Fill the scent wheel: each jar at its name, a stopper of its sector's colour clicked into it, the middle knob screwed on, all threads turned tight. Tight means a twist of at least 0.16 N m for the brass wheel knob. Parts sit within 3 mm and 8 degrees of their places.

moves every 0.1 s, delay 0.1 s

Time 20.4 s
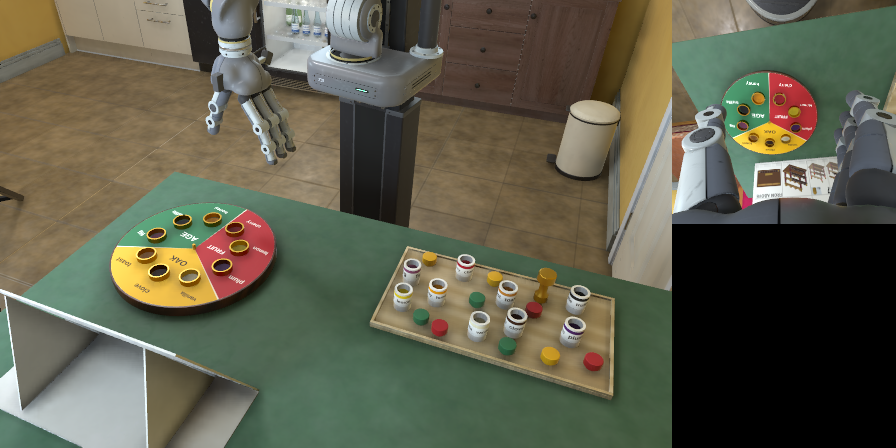C537 R453633500500600500584500445153t500408676i530590678m500590678r470590678e490514576

hold
B500500503
B500500512
B500500524
B500500536
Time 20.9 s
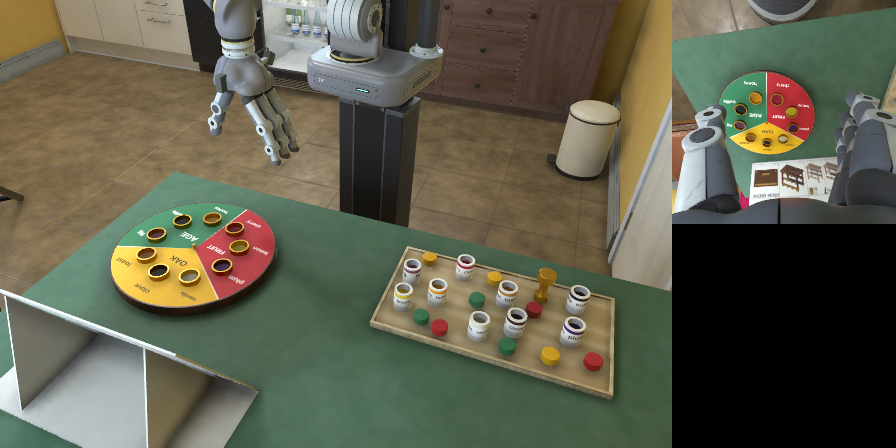C537 R455633498500600500585500447153t500408676i530590678m500590678r470590678e491514576

R501500499 B500500546
B500500555
R501500500 B500500562
B500500568
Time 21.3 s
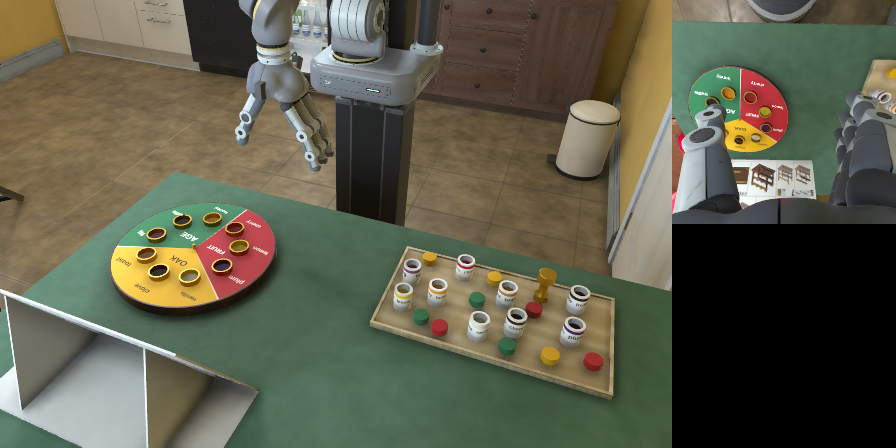C537 R474633490500600500592500460153t500408676i530590678m500590678r470590678e497514572

B500500573
R501500500 B500500576
B500500577
B500500576
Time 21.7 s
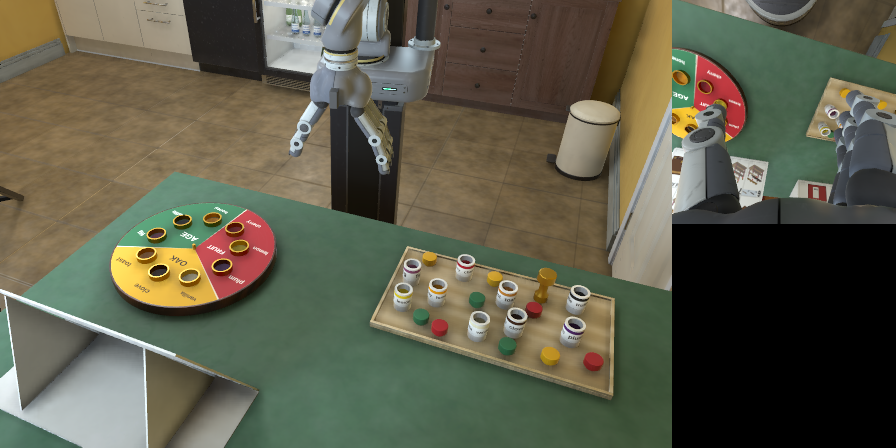C537 R505633483500600500598500482153t500408676i530590678m500590678r470590678e508514569

B500500573
B500500568
B500500562
B500500554
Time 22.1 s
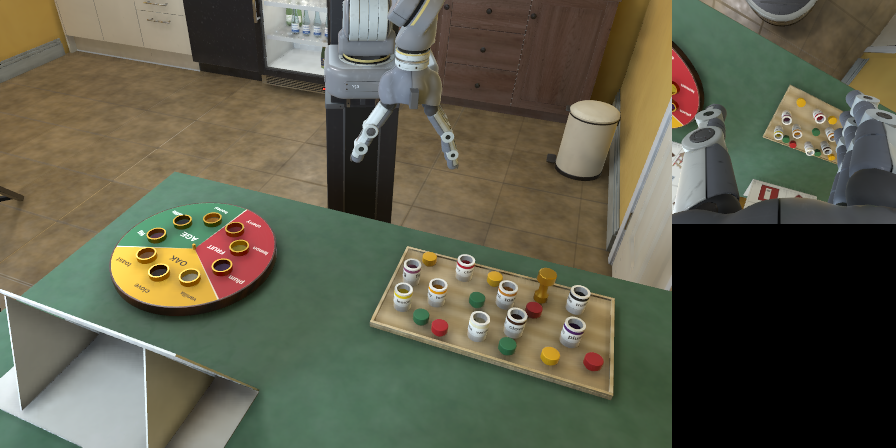C537 R536633484500600500600500504153t500408676i530590678m500590678r470590678e520514568

R499499500 B500500545
B500500535
B500500524
R499500500 B500500512
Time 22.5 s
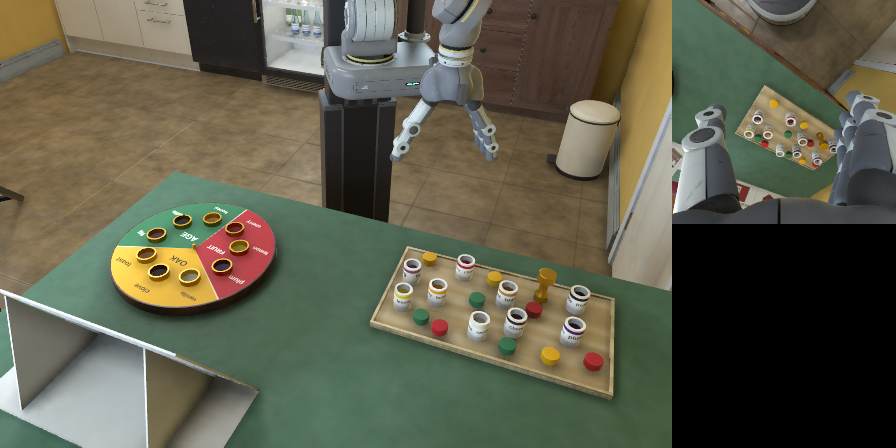C537 R553633487500600500599500517153t500408676i530590678m500590678r470590678e528514569

R498500499 B505500503
B518500499
B534500499
B544500500
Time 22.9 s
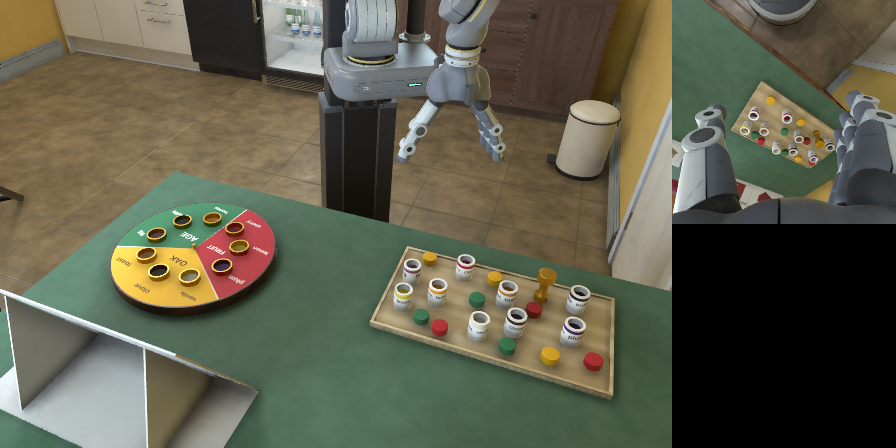C537 R555632483500600499598500518153t500408676i530590678m500590678r470590678e529514566

B544500500
B536500500
R499499503 B521500500
hold
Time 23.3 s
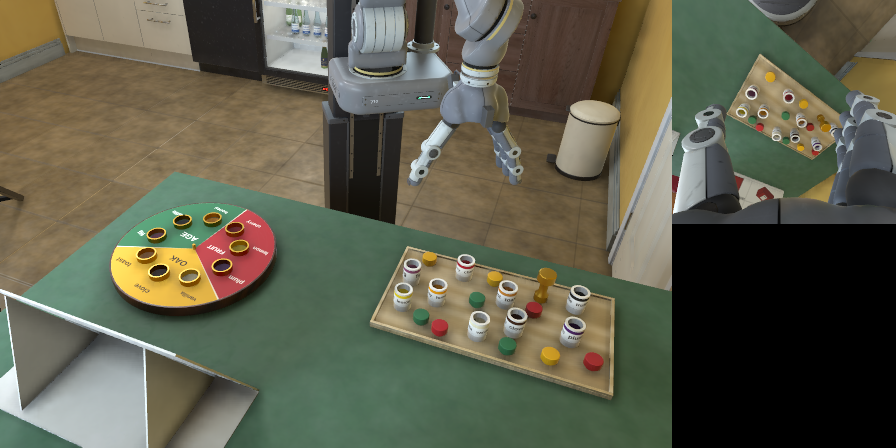C537 R558633465500600500598500518153t500408676i530590678m500590678r470590678e532514548

hold
hold
hold
hold
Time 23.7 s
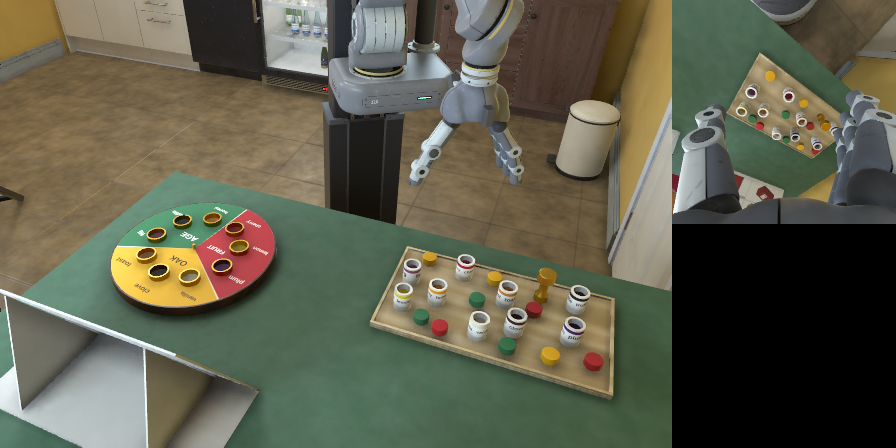C537 R558633465500600500598500518153t500408676i530590678m500590678r470590678e533514546

hold
hold
hold
hold
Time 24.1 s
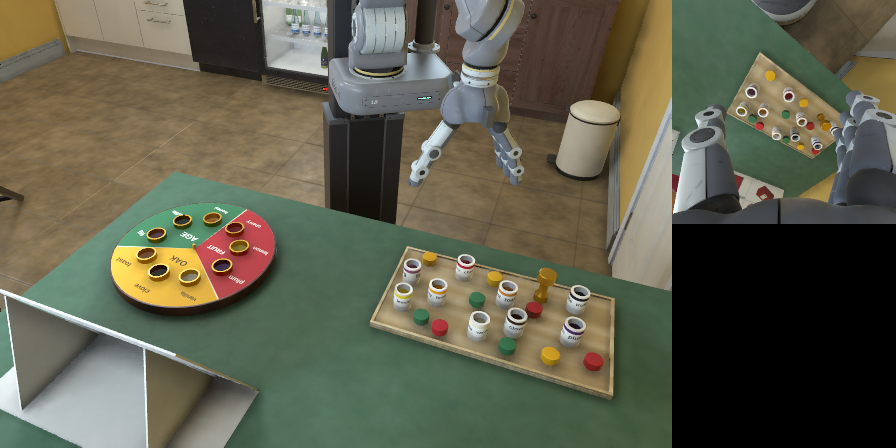C537 R558633465500600500598500518153t500408676i530590678m500590678r470590678e533514546

Ri500506497r500506497
Ri500517492r500517492
Ri500522488r500522488
Ri500522487r500522487
Ri500517488r500517488
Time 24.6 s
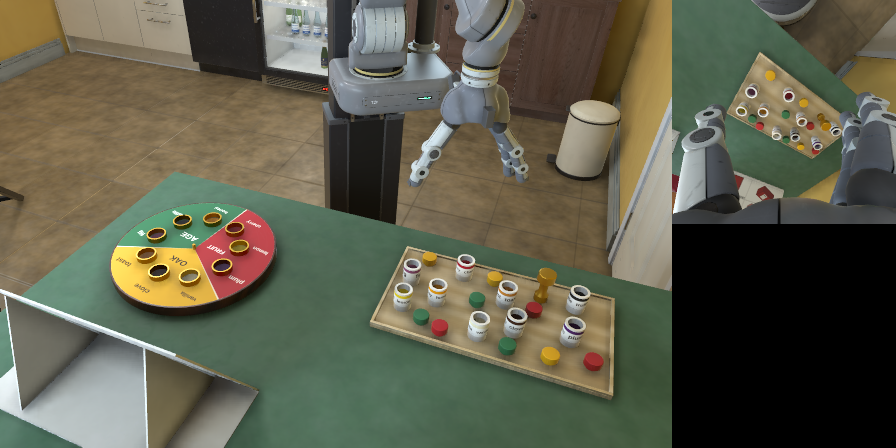C537 R558633465500600500598500518153t500408676i530605671m500590678r470605671e533514546

Ri500513490r500513490
hold
hold
R501507498t500504500m500496500
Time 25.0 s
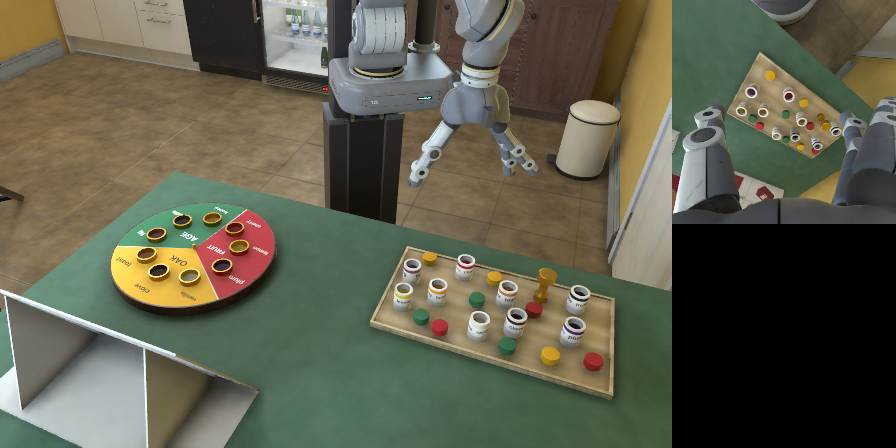C537 R558633465500600500598500518153t500407676i530622659m500590678r470622659e533514546

R503517496t500512500m500488500
R506530492500499500500
R508540488t500510499m500490499
R509547487500499500500t500508499m500490499
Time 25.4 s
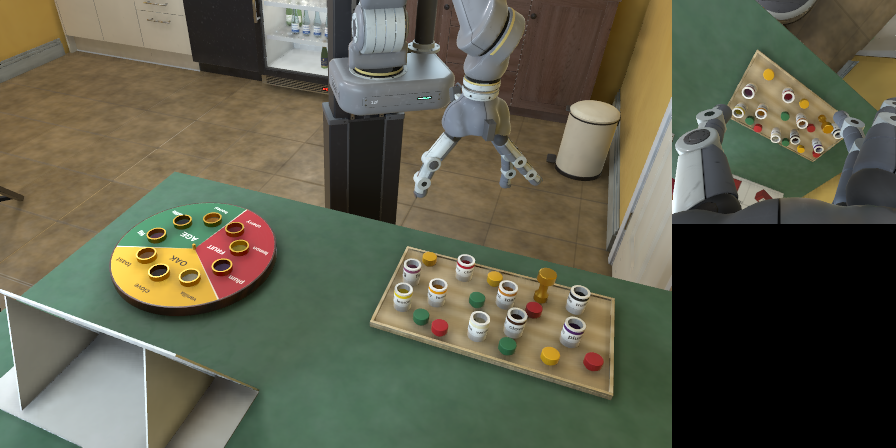C537 R559640463500600500598500518139t500417677i530624658m500580679r470624658e534516541

R508549487t500507500m500489500
R507543489499499500500t500507500m500488500
R505534492t500507500m500487500
R503524496t500507500m500488500
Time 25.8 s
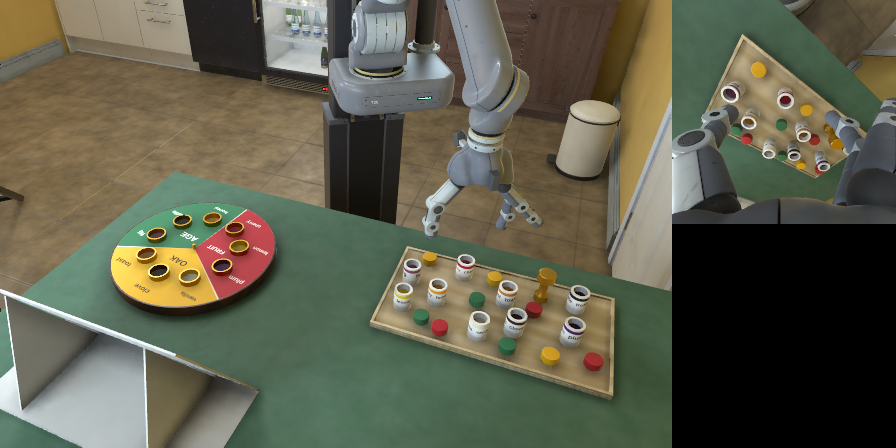C537 R563660457499600501598500520118t500426676i530624658m500567678r470624658e538526526

R501515499t500508500m500488500
R500507500t500508499m500488500
Rt500509499m500488500
Rt500509500m500488500
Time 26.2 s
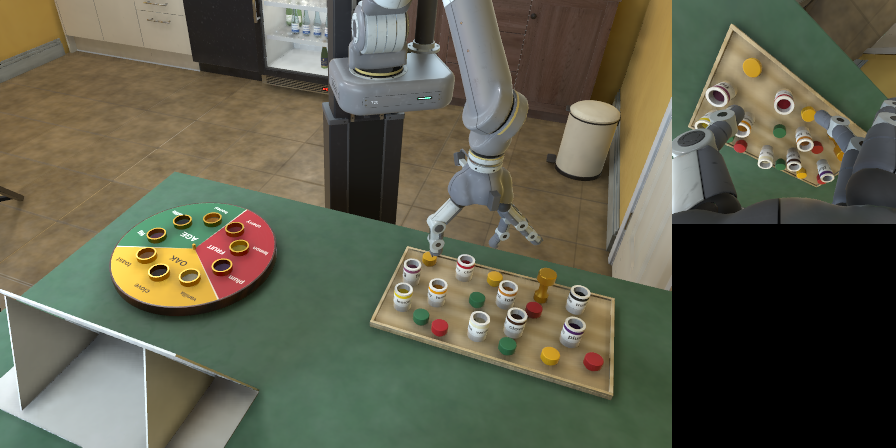C537 R564668456500600500598500520095t500434676i530624658m500552678r470624658e539529522

Rt500510500m500488500
Rt500510500m500489500
Rt500510500m500495500
Rt500512500m500496500
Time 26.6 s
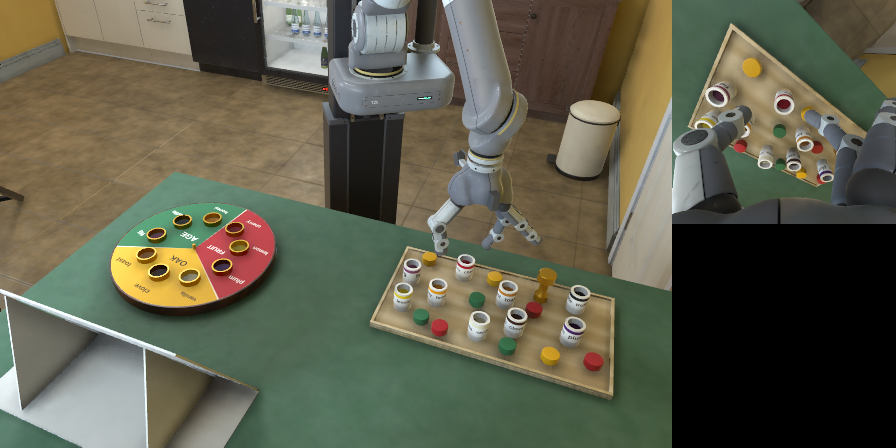C537 R564668456500600500598500520070t500445676i530624658m500537678r470624658e539529522

Rt500512500
Rt500512500
Rt500503500m500494499
Rt500516497i500498502m500474492r500498502
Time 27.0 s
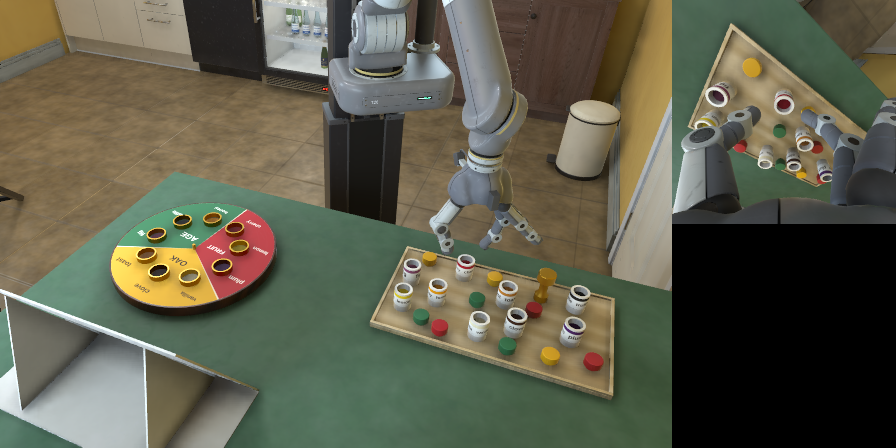C537 R564668456500600500598500520053t500457676i530624658m500534678r470624658e539529522

Rt500503500i500501499m500498500r500501499
Rt500516497i500499501m500486496r500499501
Rt500499501i500502498m500514504r500502498
hold
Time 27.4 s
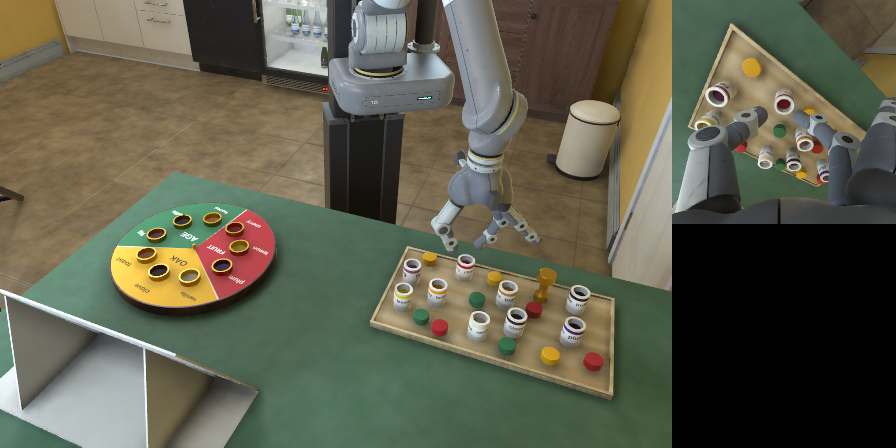C537 R564668456500600500598500520032t500467675i530623659m500522676r470623659e539529522

hold
Ri500503497r500503497
R500503500
R500509500m500501500
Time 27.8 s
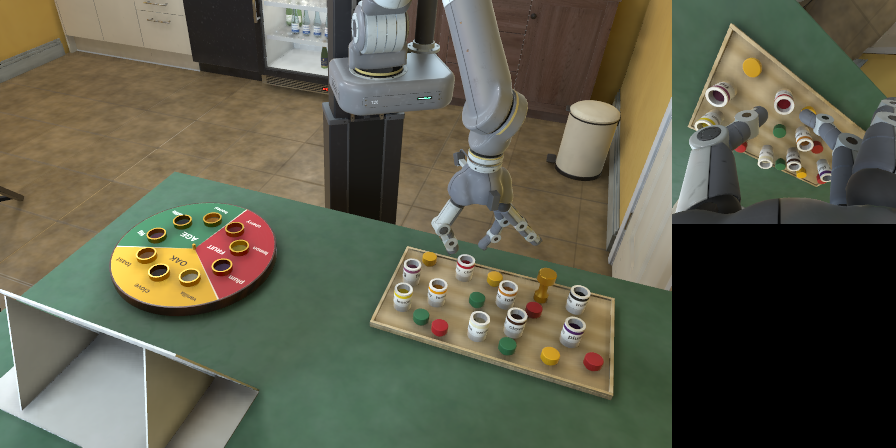C537 R564668456500600500598500520044t500465676i530622659m500532678r470622659e539529522

R501517499t500499500
R501523499
R500522500
R500516501
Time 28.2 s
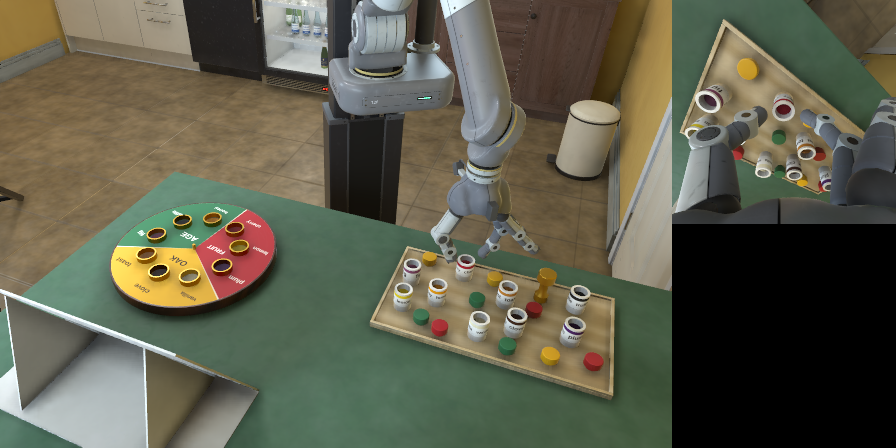C537 R564675456500600500598500520045t500465676i530622659m500533678r470622659e540533518

R500508500
R500503500
hold
hold
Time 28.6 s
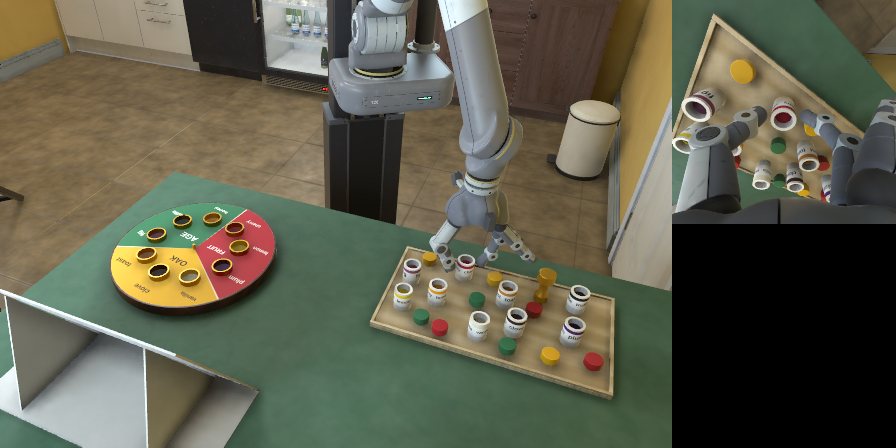C537 R564679456500600500598500520045t500465676i530622659m500533678r470622659e541535516

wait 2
Rt500508500i500502498m500491500r500502498
Rt500512500m500487500
Rt500512500m500487500
Rt500511500m500494500r500503497
Rt500504498i500502498m500491496r500502498
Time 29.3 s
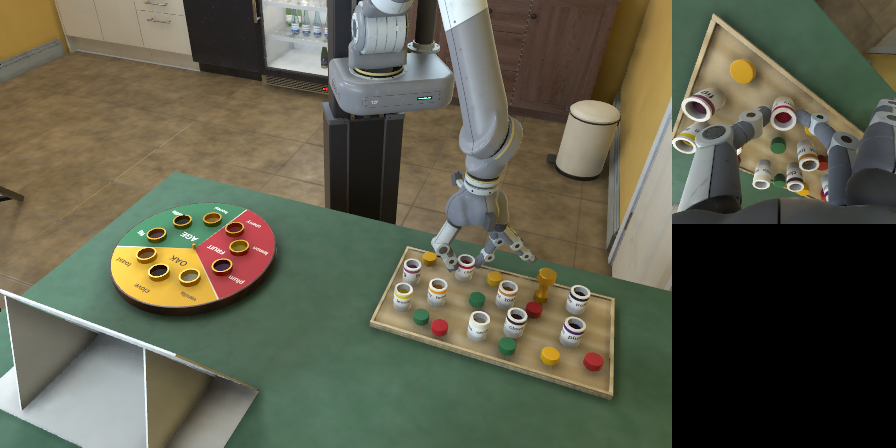C537 R564679456500600500598500520030t500472676i530621660m500525679r470621660e541535516

Rt500509496i500499501m500481492r500499501
Rt500513494i500495504m500473488r500495504
Ri500492506m500476490r500492506
R499495500t500516495i500492506m500476491r500492506
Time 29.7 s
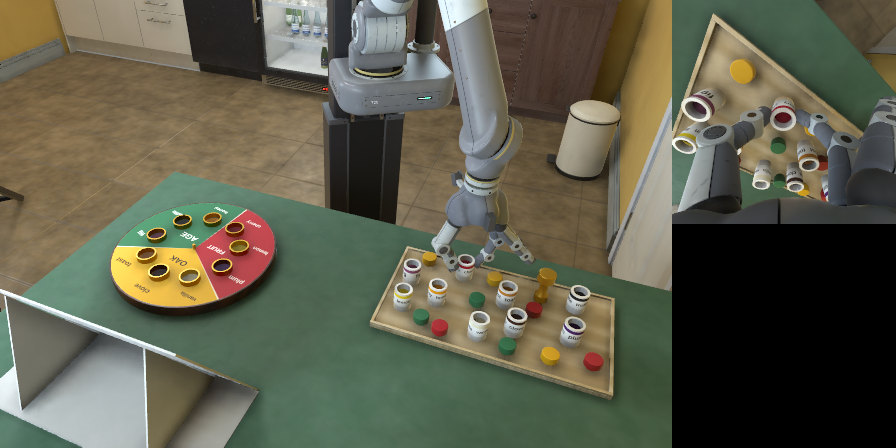C537 R564679456500600500598500520028t500472676i530619662m500524678r470619662e541535516

R499487500i500492506r500492506
R490479503500501500500i500492505r500492505
R476473507500504500500
R462475510500508499500
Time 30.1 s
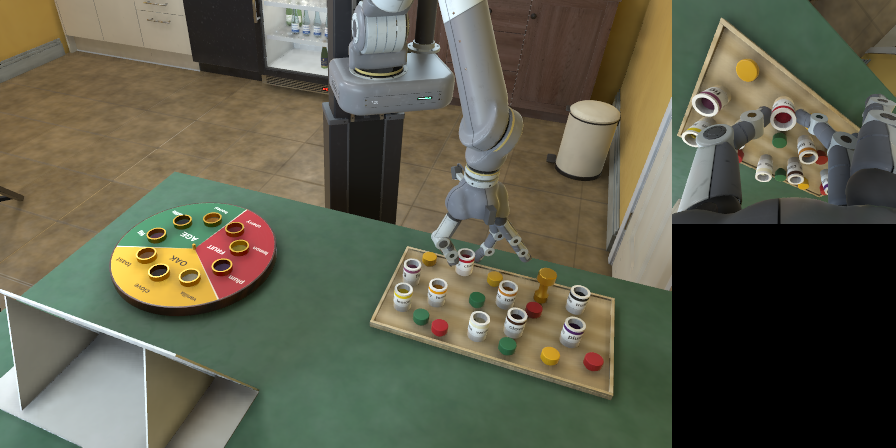C537 R562674457500600500598500519028t500473676i530609670m500524678r470609670e539532519

R453483513501512500500i500495502r500496502
R449491514501515500500i500494503r500495503
R448496514501517500500i500494503r500494503
R447499514500518500500i500494503
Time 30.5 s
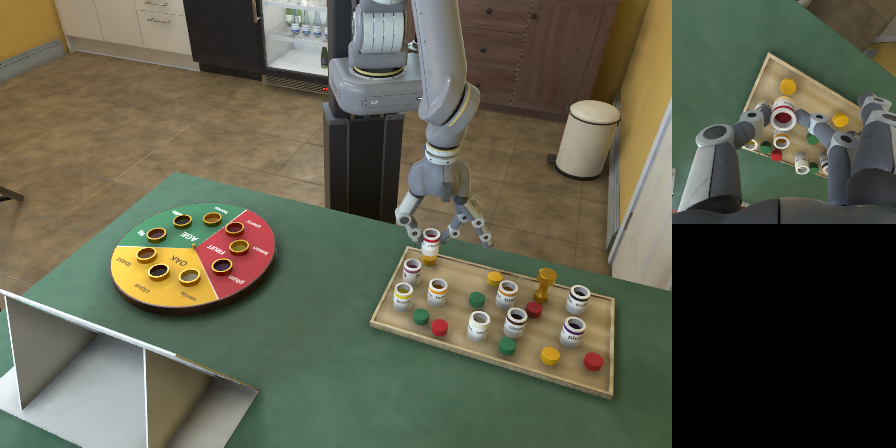C537 R543666462500600500600500502028t500473676i530602673m500524678r470603673e530524527

R447500514500518500500
R447500515501517501500i500496502r500497501
R447499514500517501500e487496507
R447500514500518500500r500497501e487497506
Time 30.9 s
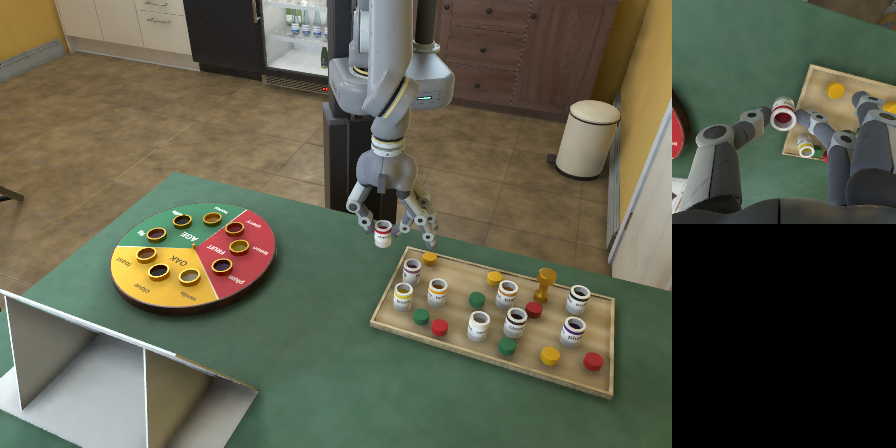C537 R520666468500600500597500476028t500473676i530596676m500524678r470598675e522521532

R447500514500517500500
R447500514501517501500
R447499514501517501500
R447499514500517500500
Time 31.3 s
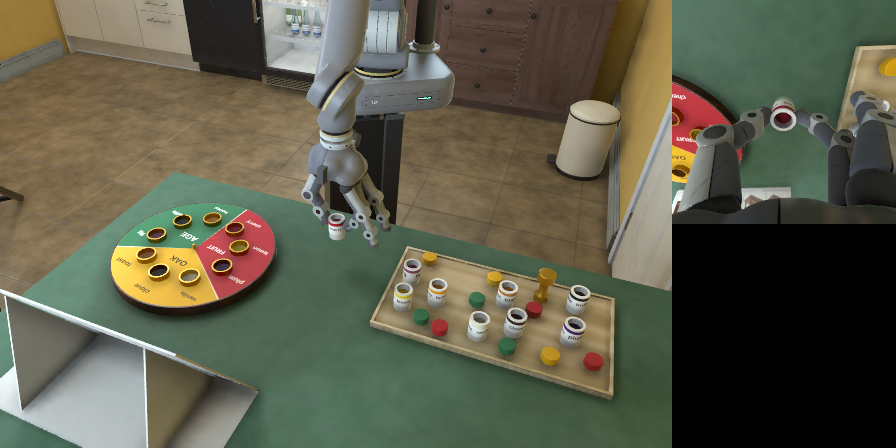C537 R496666474500600500587500451028t500473676i530595676m500524678r470595676e515520534

R447500515500518500500
R447500515500517501500
R448500514500517501500
R448500514500516501500
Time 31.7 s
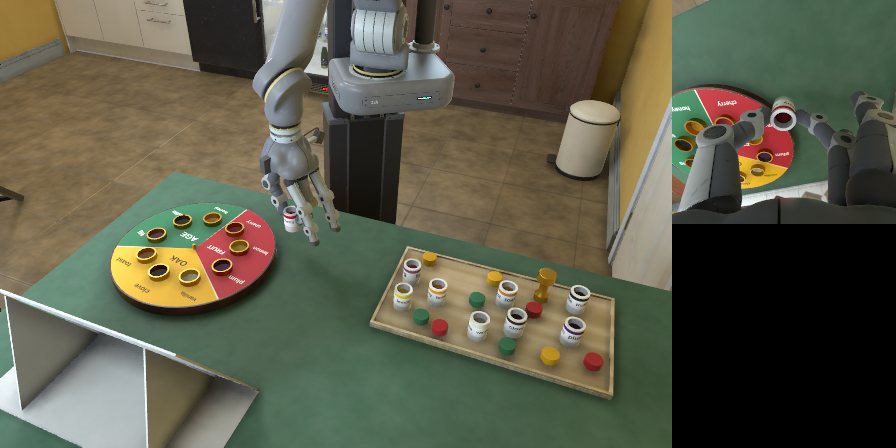C537 R473666481500600500571500429028t500473676i530595676m500524678r470595676e506521535

R448501514500514500500
R453502513500510500500
R460502511500505501500
R472504508500502501500
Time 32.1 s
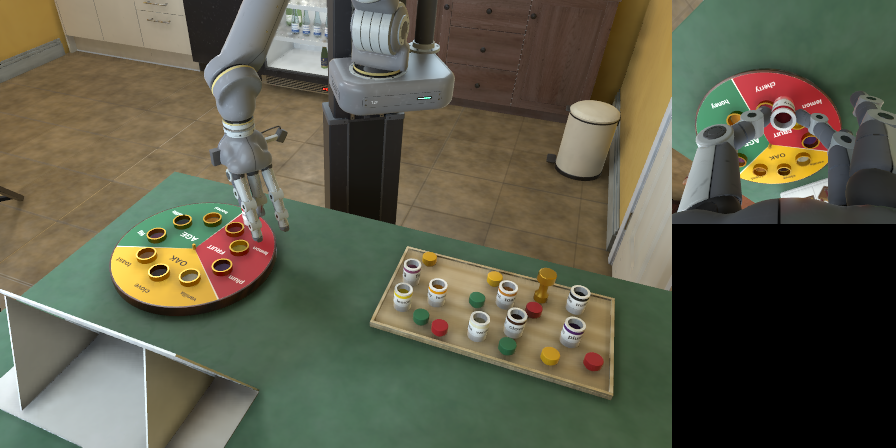C537 R450666487501600500554500416028t500473676i530595676m500524678r470595676e497524534

R485508504
R494508501
hold
R501500500
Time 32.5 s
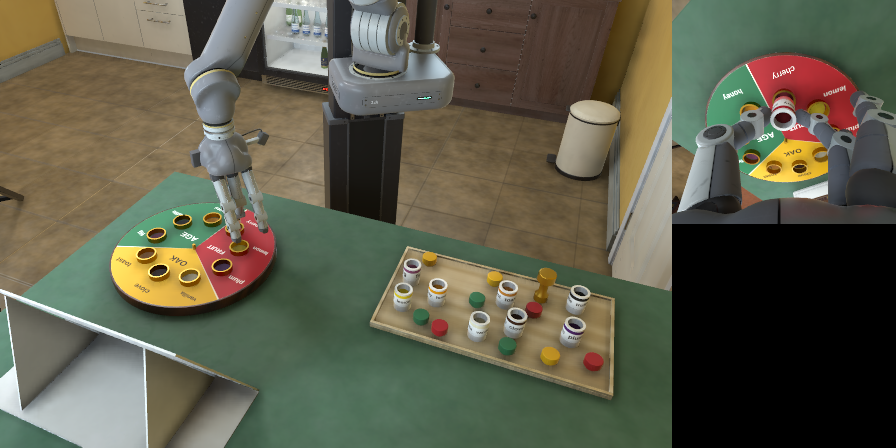C537 R442669489500600500553500415028t500473676i530595677m500524678r470595676e492527533

hold
hold
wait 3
R500501500
R500502500
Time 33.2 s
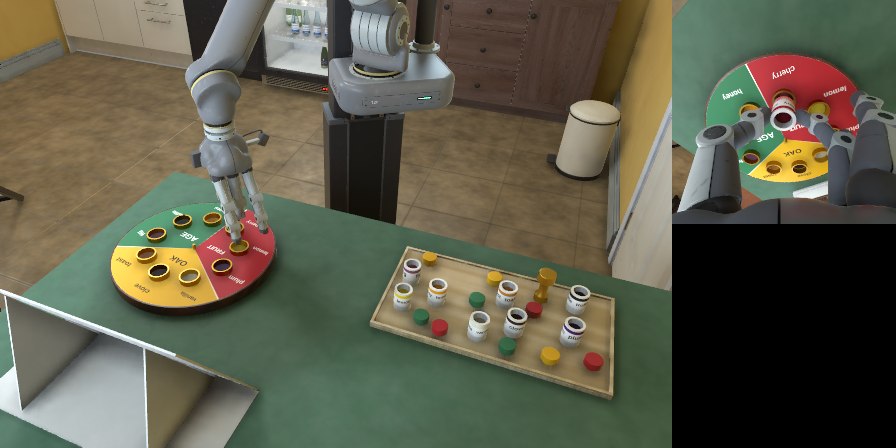C537 R442670489500600500553500415028t500473676i530595677m500524678r470595676e492527533

R500503500
R500504500
R500505500
R500505500
